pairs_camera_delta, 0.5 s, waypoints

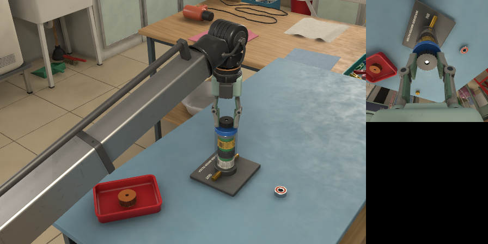R 111 -4 1135, 4 84 54, 99 5 -15, 36. Base. Camera 788, -4 -84 -54

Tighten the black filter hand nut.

position x=+1 y=-4 z=-2 rotation rx=+0.0 ry=+0.9 rz=+0.5 grip=+60 | base forward=+0 left=+0 turn_left=+0.0
